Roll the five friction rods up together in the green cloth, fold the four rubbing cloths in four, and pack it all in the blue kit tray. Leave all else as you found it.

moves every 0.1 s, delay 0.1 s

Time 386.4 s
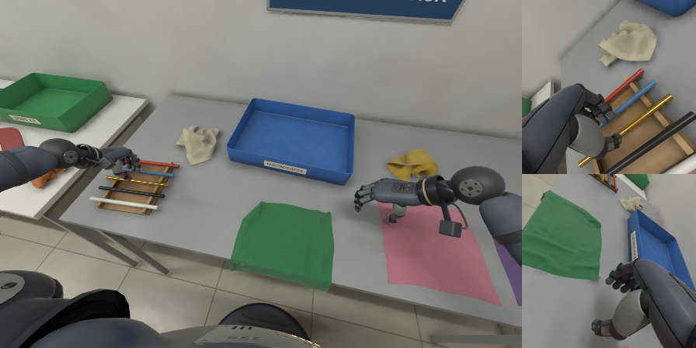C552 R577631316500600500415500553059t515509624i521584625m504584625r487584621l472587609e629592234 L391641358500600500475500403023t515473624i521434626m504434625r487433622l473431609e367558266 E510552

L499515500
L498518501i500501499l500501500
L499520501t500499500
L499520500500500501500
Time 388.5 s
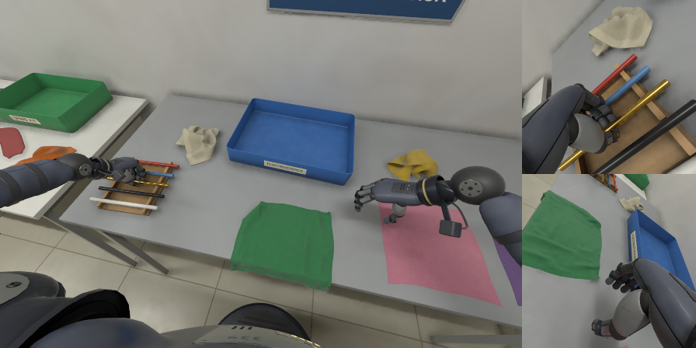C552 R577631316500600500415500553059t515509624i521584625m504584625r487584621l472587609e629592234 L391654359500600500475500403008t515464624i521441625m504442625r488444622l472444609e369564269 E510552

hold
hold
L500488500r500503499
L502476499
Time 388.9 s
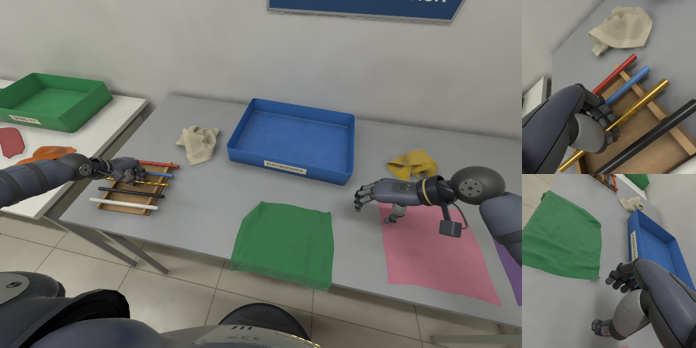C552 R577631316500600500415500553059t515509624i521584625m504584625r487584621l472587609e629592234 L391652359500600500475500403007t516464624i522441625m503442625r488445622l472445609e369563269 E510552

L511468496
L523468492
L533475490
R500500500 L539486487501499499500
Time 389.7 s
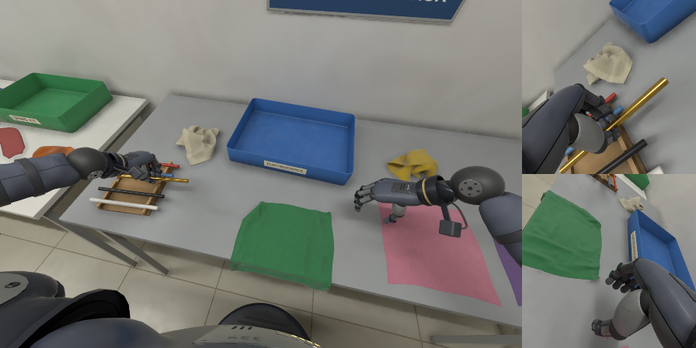C552 R577631316500600500415500553059t515509624i521584625m504584625r487584621l472587609e629592234 L418638350501600506475506403007t516464624i522441625m503443625r487445622l472445609e367558265 E510552

L544500484504500499500
L544500484504500499500
L543500484504500498500e506515512
L542500485504501498500
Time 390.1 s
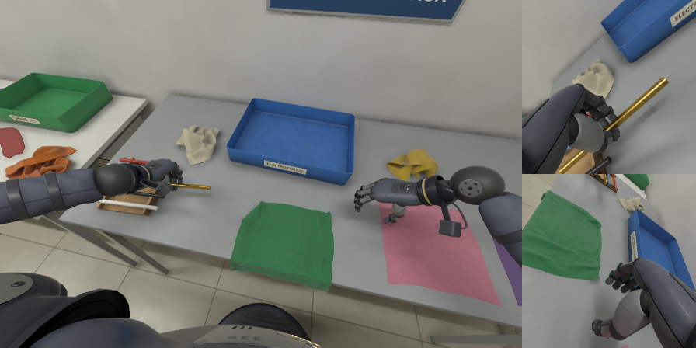C552 R577631316500600500415500553059t515509624i521584625m504584625r487584621l472587609e629592234 L437638343504599512476513404007t516464624i522441625m503443625r487445622l472445609e369564269 E510552

L542500485505501499500
L543501483504500499500
L543500484504500499500
L543500484504500499500
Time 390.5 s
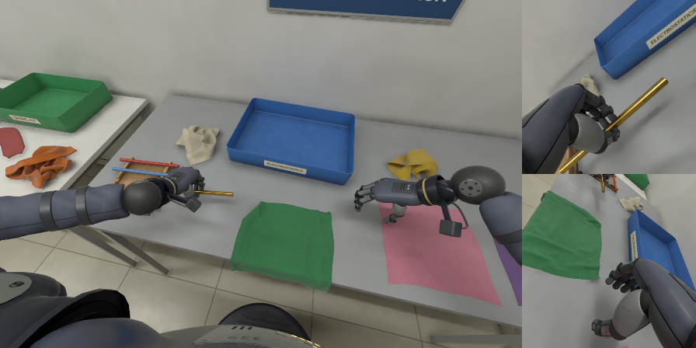C552 R577630316500600500415500553059t515509624i521584625m504584625r487584621l472587609e629592234 L456638337505598519475520405007t516464624i522441625m503443625r487445622l472445609e374575275 E510552

L544501484505501499500
L544501485505501499500e527536517
L543501486504500499500e530535517
L543501486504500499500t500480492m501506498e534536515
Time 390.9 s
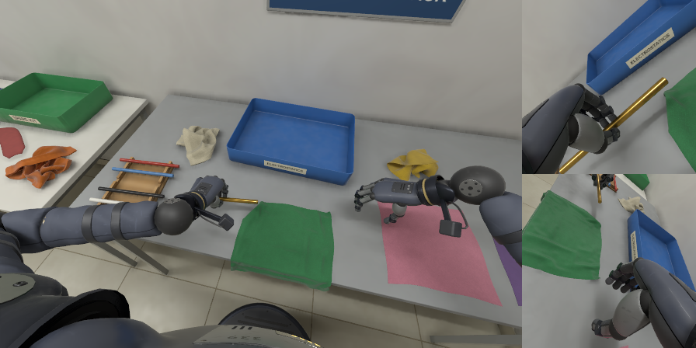C552 R577631316500600500415500553059t515509624i521584625m504584625r487584621l472587609e629592234 L475639331507596526475527407007t516464624i522441625m503443625r487445622l472445609e385591283 E510552

L543501486504500499500e537536513
L544501486504500499500e540535511
L544501487505501499500e542532508
L544502488505501498500e543529506
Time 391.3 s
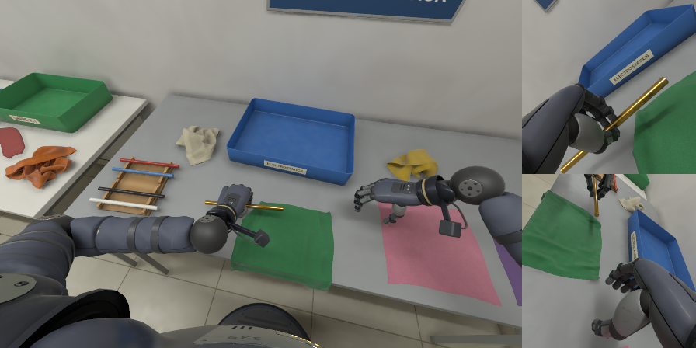C552 R577631316500600500415500553059t515509624i521584625m504584625r487584621l472587609e629592234 L494639325508594532475533409007t516464624i522440625m504443626r487445622l472445609e402607287 E510552

L544504489504501498500e543526504
L543507489504501499500e542522502
L542512489504502499500e540519499
L539516490504502499500e536516497
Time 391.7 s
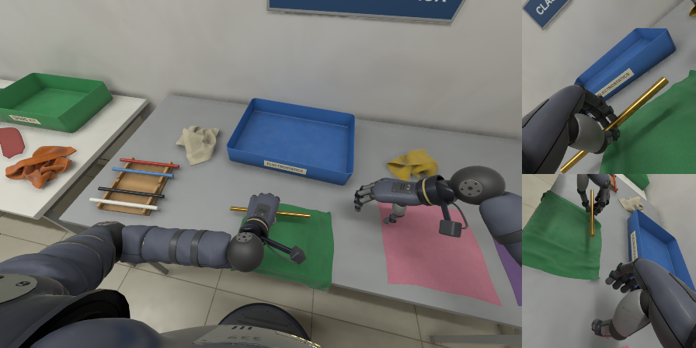C552 R577631316500600500415500553059t515509624i521584625m504584625r487584621l472587609e629592234 L513642321511592538475539412007t516464624i522440625m504443626r487445622l472445609e421617288 E510552

L530514493503502499500
L519509495502502499500
L508504498
L502501499
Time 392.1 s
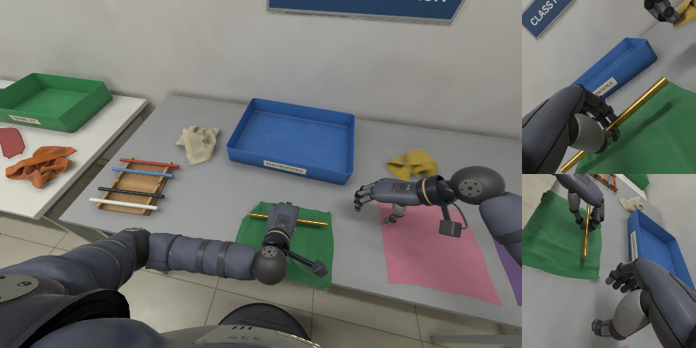C552 R577631316500600500415500553059t515509624i521584625m504584625r487584621l472587609e629592234 L522647319512591541473542414007t516464624i522440625m504443626r487445622l472445609e429620287 E510552

hold
hold
L500503500500500501500
L501506500501500502500
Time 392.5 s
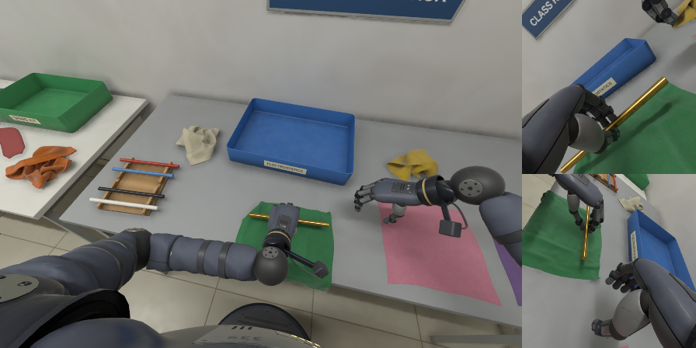C552 R577631316500600500415500553059t515509624i521584625m504584625r487584621l472587609e629592234 L523647319512591541473542414007t516464624i522440625m504443626r487445622l472445609e429620287 E510552

L501509499501501503500
L501510498501502504500
L502511498501502504500
L502511499501501504500
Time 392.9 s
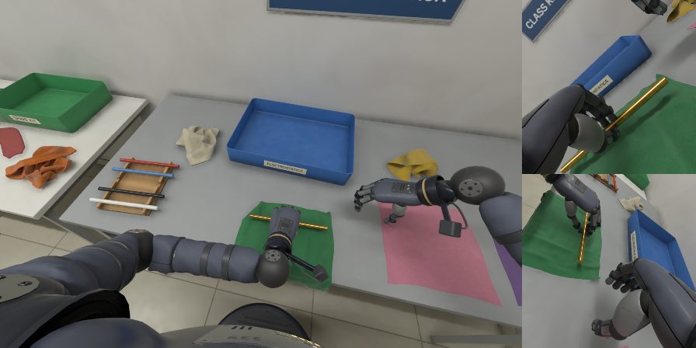C552 R577631316500600500415500553059t515509624i521584625m504584625r487584621l472587609e629592234 L523652319508590542469542415007t516464624i522440625m504443626r487445622l472445609e430621287 E510552

L501509499501501503500
L500506500500500502500e502499503
L500502500500500501500t499481493
hold
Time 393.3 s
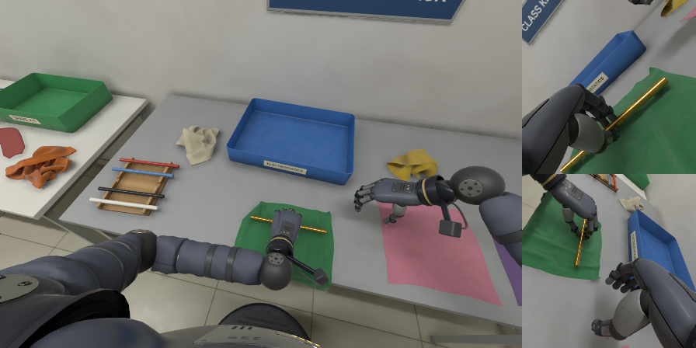C552 R577631316500600500415500553059t515509624i521584625m504584625r487584621l472587609e629592234 L523655318506590542467542415007t516464624i522441625m504443626r487445622l472445609e432621287 E510552

hold
Lt499485495i499509497m500505498
Lt500495498i500503499m500502499r500501500
Lt500501500i500499500m500499500r500499500l500499500
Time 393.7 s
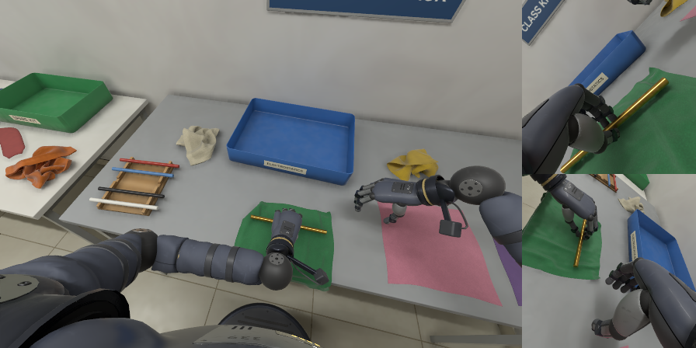C552 R577630316500600500415500553059t515509624i521584625m504584625r487584621l472587609e629592234 L523655318505590542467542415008t516465624i521440625m504443626r487445622l472445609e432621287 E510552

Lt500502500i500498500m500498500r500497500l500497500
Lt500502500i500496500m500496500r500496500l500496500
Lt500502500m500495500r500495500l500495500
Lt500502500i500499500r500494500l500493500
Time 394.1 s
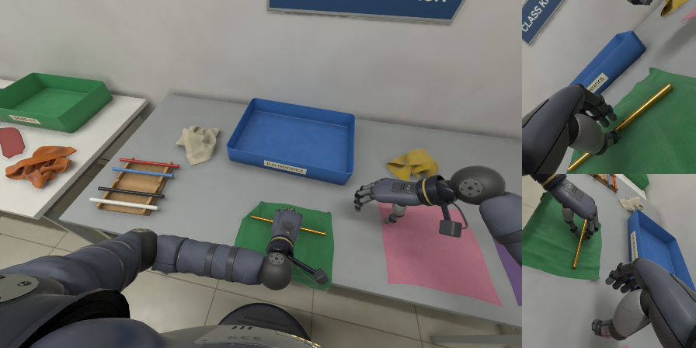C552 R577630316500600500415500553059t515509624i521584625m504584625r487584621l472587609e629592234 L523654318506590542467542415015t516468624i522437625m504438626r487441622l472441609e432621287 E510552

Ll500493500
Ll500496500
hold
Lt499501500
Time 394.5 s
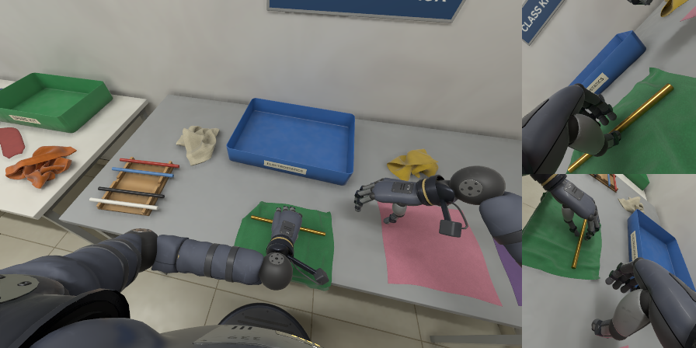C552 R577631316500600500415500553059t515509624i521584625m504584625r487584621l472587609e629592234 L523654318505590542467542415017t516468624i522437625m504437626r487437622l472435609e432621287 E510552

hold
hold
hold
L500488500t500501500i499499500r500499500l500499500
L498474500499500500500t500502500i499498500m500498499r500498500l500498500
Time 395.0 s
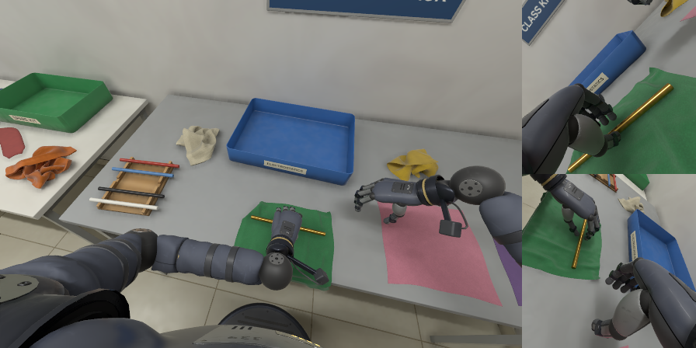C552 R577631316500600500415500553059t515509624i521584625m504584625r487584621l472587609e629592234 L523653318505590543467542415018t515469624i521437625m504437626r487437622l472435609e432621287 E510552

L488466503495499499500i500498500
L475465507491497498500t500502500i500498500m500498500r500498500l500498500e481488511
L464470510489496498500e470484510
L457479511490497499500e461482504
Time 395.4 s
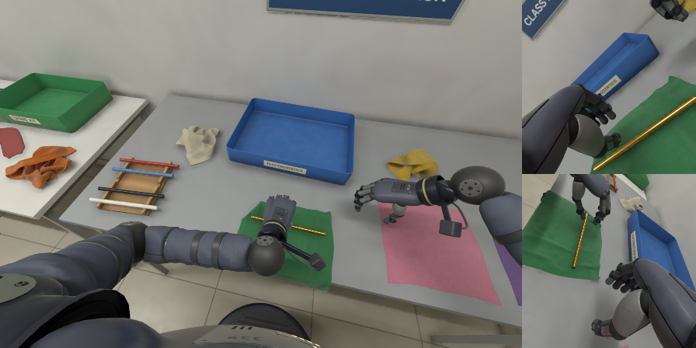C552 R577630316500600500415500553059t515509624i521584625m504584625r487584621l472587609e629592234 L514639321506594532471533410022t515472624i521435625m504434625r487434622l472432609e424616291 E510552

L453489511491498499500e454480498
L452495512493498500500e451477495
L452498512495499500500e450473491
L452499512496499501500e451469488
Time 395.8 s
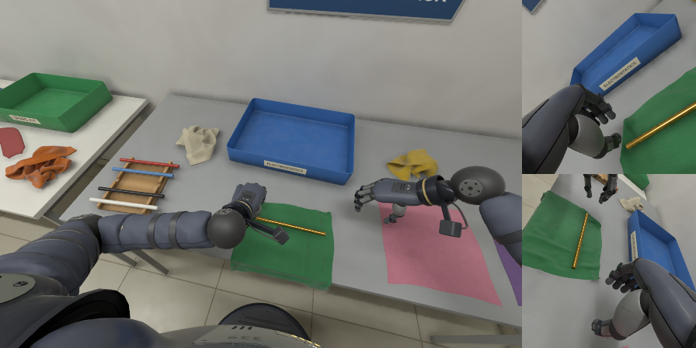C552 R577631316500600500415500553059t515509624i521584625m504584625r487584621l472587609e629592234 L493635325506597522473523406023t515472624i521434625m504434625r487434622l472432609e403606289 E510552

L452500511496500501500e453466485
L452500511497500501500e455462483
L451500511497499501500
L451499512497499501500
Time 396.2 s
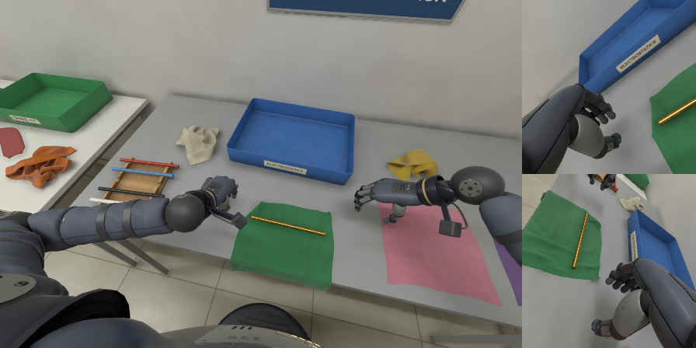C552 R577631316500600500415500553059t515509624i521584625m504584625r487584621l472587609e629592234 L472636330505598517473518405023t515472624i521434625m504434625r487434622l472432609e383590281 E510552

L452500512496500501500
L452500512496500501500
L452500511497500501500
L452500511497500501500
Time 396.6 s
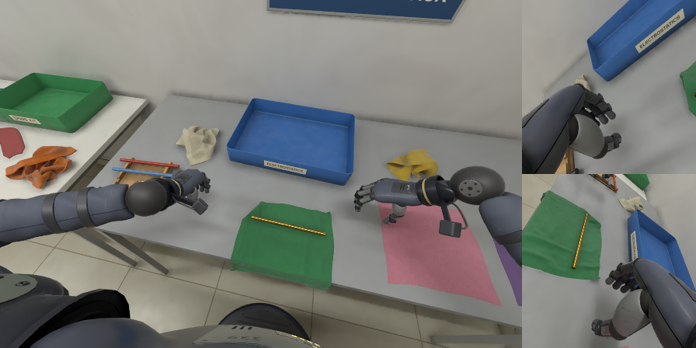C552 R577631316500600500415500553059t515509624i521584625m504584625r487584621l472587609e629592234 L451636334503599512473512404023t515472624i521434625m504434625r487434622l472432609e371571272 E510552

L451500512497499501500
L451500512497499501500
L451500511496500501500
L452499511496500501500
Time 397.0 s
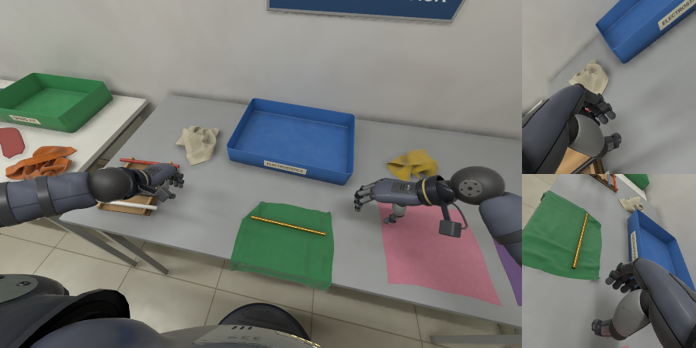C552 R577631316500600500415500553059t515509624i521584625m504584625r487584621l472587609e629592234 L429636339502600506473507404023t515472624i521434625m504434625r487434622l472432609e366557264 E510552

L452499512497500501500
L452500512497500502500
L452501511497499502500
L452504511497500501500
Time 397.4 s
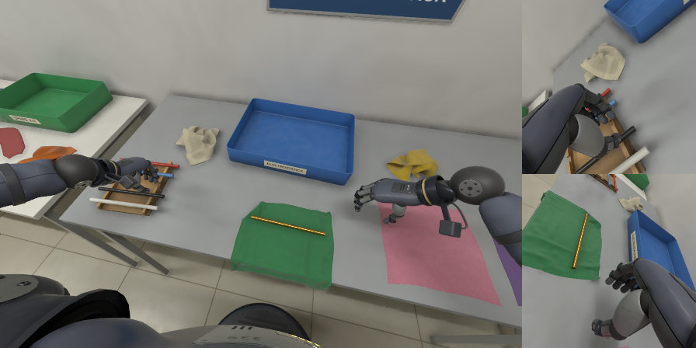C552 R577631316500600500415500553059t515509624i521584625m504584625r487584621l472587609e629592234 L408636344500600502474501404023t515472624i521434625m504434625r487434622l472432609e365549259 E510552

L455514510
L460522509
L471521506
L482515503
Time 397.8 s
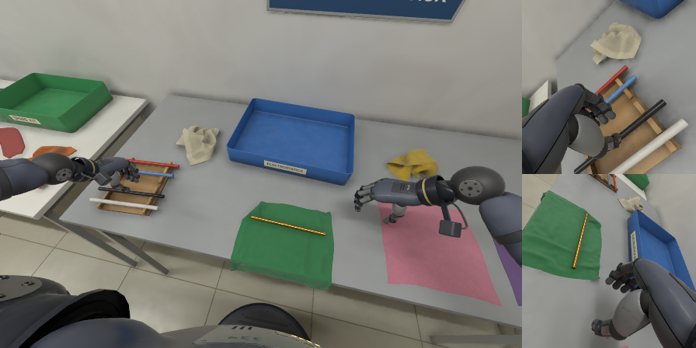C552 R577631316500600500415500553059t515509624i521584625m504584625r487584621l472587609e629592234 L391643347500600500473500404023t515472624i521434625m504434625r487434622l472432609e366551260 E510552

L492507501
L498502500
hold
hold
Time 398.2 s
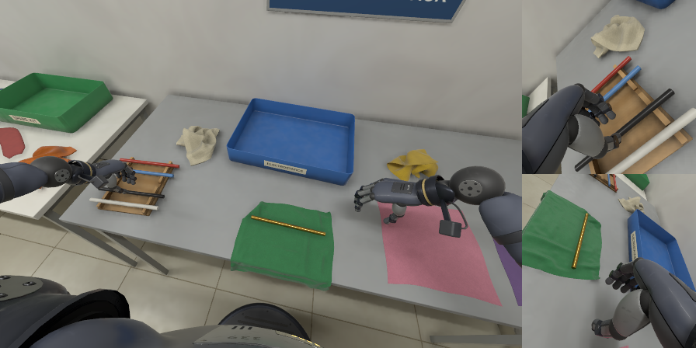C552 R577631316500600500415500553059t515509624i521584625m504584625r487584621l472587609e629592234 L389645348500600500473500404023t515472624i521434625m504434625r487434622l472432609e366552261 E510552

L500505500
L500511500
L500516500
L500518500
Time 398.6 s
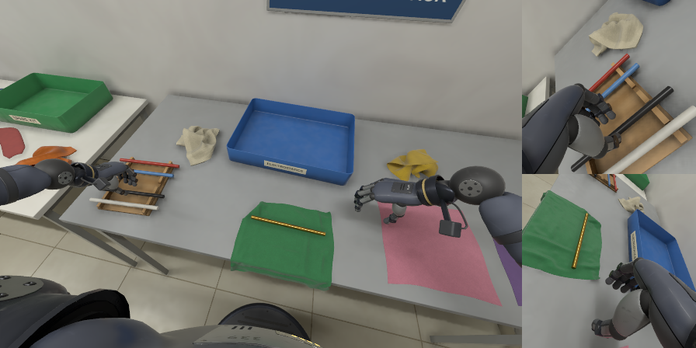C552 R577631316500600500415500553059t515509624i521584625m504584625r487584621l472587609e629592234 L389649348500600500473500404023t515472624i521434625m504434625r487434622l472432609e366555262 E510552

L501515500
L500509499500501500500
L500504499
hold
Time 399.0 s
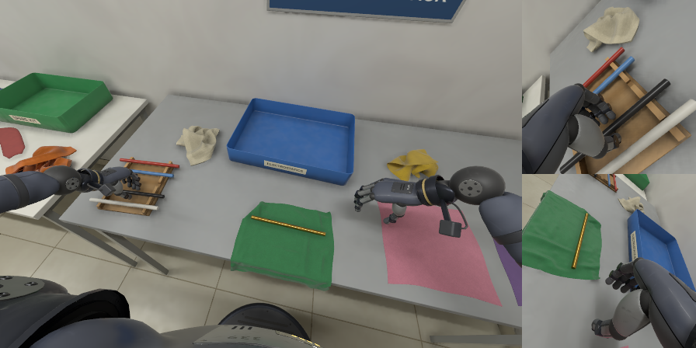C552 R577631316500600500415500553059t515509624i521584625m504584625r487584621l472587609e629592234 L389654348500600500472500404023t515472624i521434625m504434625r487434622l472432609e366558263 E510552

L500500500
hold
Lt500496500i500504500m500504500r500505500l501505500
Lt500495500m500505500
Lt500495500i500505500m500505500r500506500l500506500
Lt500496500i500505500m500505500r500506500l500505500
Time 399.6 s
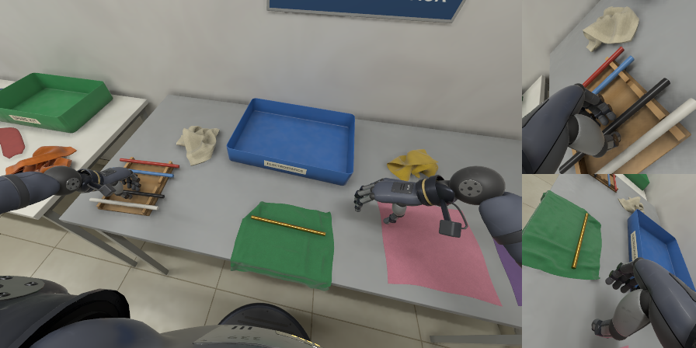C552 R577631316500600500415500553059t515509624i521584625m504584625r487584621l472587609e629592234 L389654348500600500472500404015t515468624i521438625m504438625r487438622l473437609e366558263 E510552

Lt500496500i500505500m500505500r500506500l500505500
Lt500501500i501500500m500505500r500506500l500506500
Li500499500m500506500r500506500l500506500
Lt501494498i500504499m500501499r500503500
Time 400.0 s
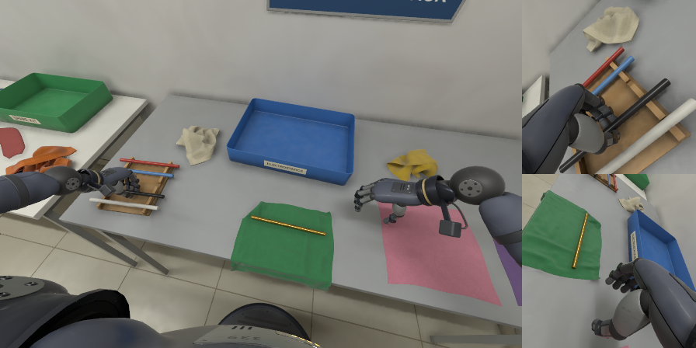C552 R577631316500600500415500553059t515509624i521584625m504584625r487584621l472587609e629592234 L389654348500600500472500404011t515468625i521440626m504443626r487446622l472444610e366558263 E510552

Lt501486496i499508498m501501498r500502499l500501500
Lt502480494i499510497m501502498
Lm500504498r501503499
hold
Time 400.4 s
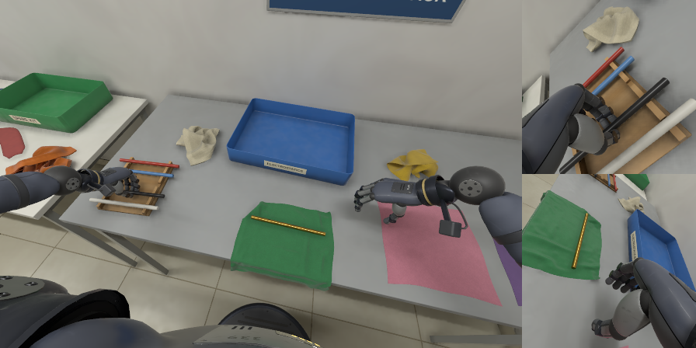C552 R577631316500600500415500553059t515509624i521584625m504584625r487584621l472587609e629592234 L389654348500600500472500404008t515465624i520441626m504443625r487446622l472446610e366558263 E510552

Li500510496r501504498
hold
Lt501483494m501504498
hold
hold
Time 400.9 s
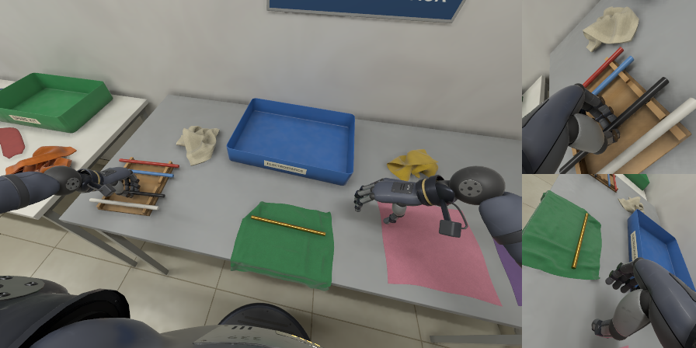C552 R577631316500600500415500553059t515509624i521584625m504584625r487584621l472587609e629592234 L389654348500600500472500404008t515465624i521441625m504444625r487447622l472446610e366558263 E510552

L500488500
L502476499
L511469497500498500500
L522468493
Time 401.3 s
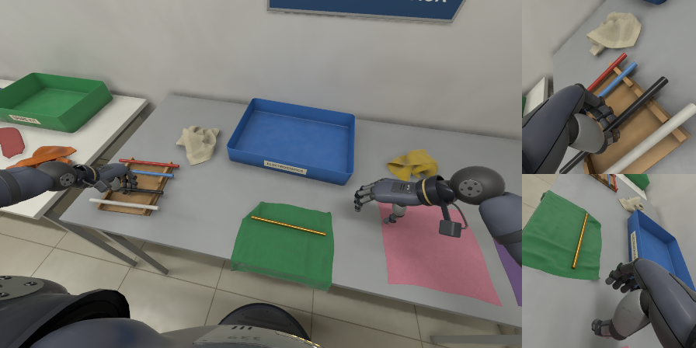C552 R577631316500600500415500553059t515509624i521584625m504584625r487584621l472587609e629592234 L391646347500600500473500404008t516465624i521441625m504444625r487447622l472446610e366553261 E510552

L532475490501498499500
L539486488501498499500
L543494487502498499500
L543498488504499499500
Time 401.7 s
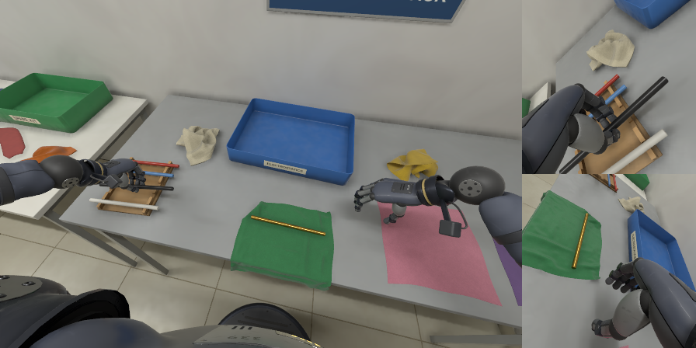C552 R577631316500600500415500553059t515509624i521584625m504584625r487584621l472587609e629592234 L407638342500600502476502403008t516465624i521441625m504444625r487447622l472446610e365549259 E510552

L543500488505500498500
L543500488505501498500
L544500488504500498500
L544500489504500499500
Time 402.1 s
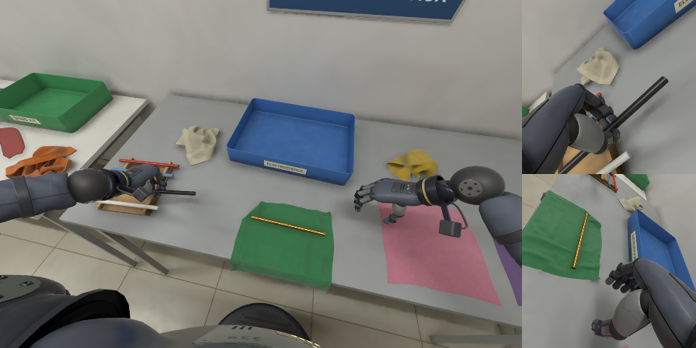C552 R577631316500600500415500553059t515509624i521584625m504584625r487584621l472587609e629592234 L426638338503600509476509403008t516465624i521441625m504444625r487447622l472446610e366554262 E510552

L544500489505500499500
L544500489505501499500
L544501488504501499500e510530518
L544501488504500498500t499483494r500502499
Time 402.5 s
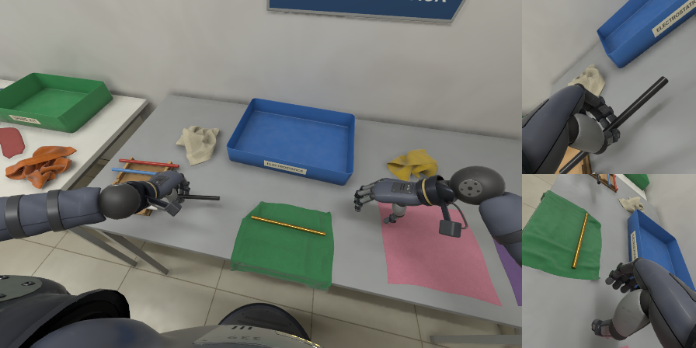C552 R577631316500600500415500553059t515509624i521584625m504584625r487584621l472587609e629592234 L445638333504599516475516404008t516465624i521441625m504444625r487447622l472446610e369567268 E510552

L544500489504500498500
L544501488504500499500
L544501489504500499500
L544501489504501499500
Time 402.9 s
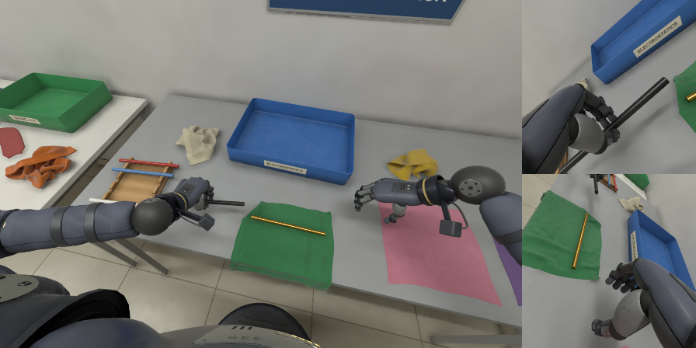C552 R577630316500600500415500553059t515509624i521584625m504584625r487584621l472587609e629592234 L465638329507597522476523406008t515465624i521441625m504443625r487446622l472446610e377584276 E510552

L544501489505501499500e534541516
L544500489505500499500e537539516
L544500489504500499500e540538513
L544501489504500499500e542536510
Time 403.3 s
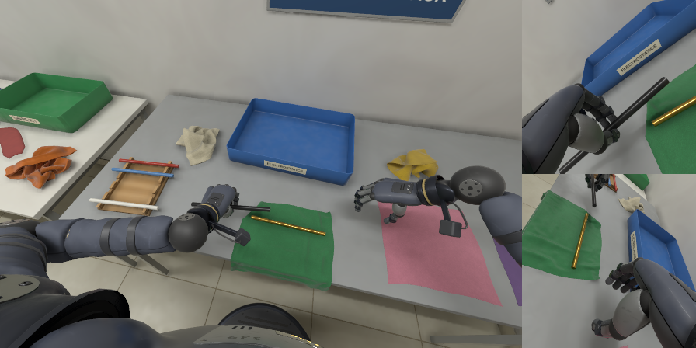C552 R577631316500600500415500553059t515509624i521584625m504584625r487584621l472587609e629592234 L484638324508595529476530408008t515465624i521441625m504443625r487446622l472446610e393601283 E510552

L544502489505500499500e543533508
L544502489505501499500e544529506
L543504490504501499500e543526503
L543507490504502499500e541522501
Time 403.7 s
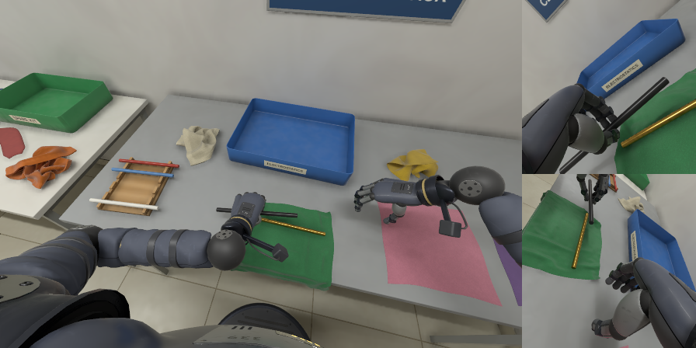C552 R577631316500600500415500553059t515509624i521584625m504584625r487584621l472587609e629592234 L503640320509593535476536410008t515465624i521441625m504443625r487446622l472446610e412615285 E510552

L542512490504502498500e539518499
L539516491504502498500e535515497
L529514493503502499500
L518510495
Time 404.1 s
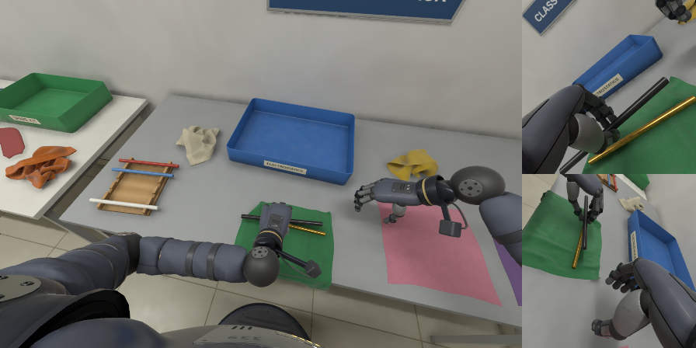C552 R577631316500600500415500553059t515509624i521584625m504584625r487584621l472587609e629592234 L520645317512591540474542413008t515465624i521441625m504443625r487446622l472446610e427621284 E510552

L508505497
L502501499
hold
hold
L500503500501501501500
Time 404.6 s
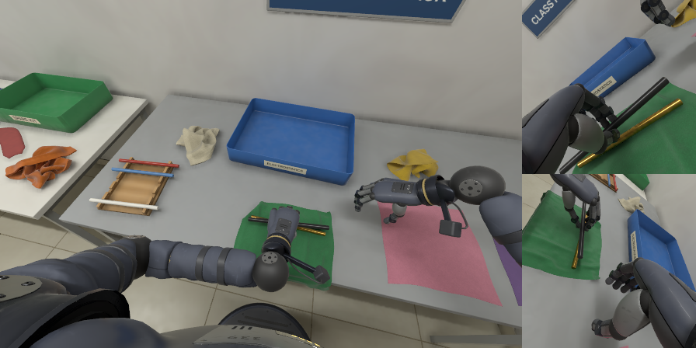C552 R577630316500600500415500553059t515509624i521584625m504584625r487584621l472587609e629592234 L522646316512591540474542413008t515465624i521441625m504443625r487446622l472446610e429622284 E510552

L500506500501502502500
L500509499501503502500
L500511498501504503500
L500513498501504503500
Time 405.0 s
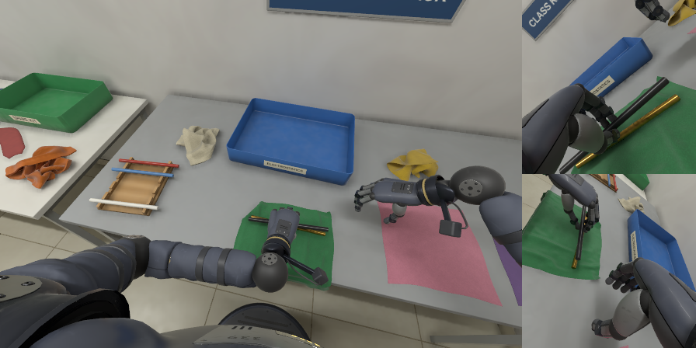C552 R577631316500600500415500553059t515509624i521584625m504584625r487584621l472587609e629592234 L522649316511591541470542415008t515465624i521441625m504443625r487446622l472446610e428622284 E510552

L500512499501504503500
L500509499501503503500
L501506499500502502500
hold
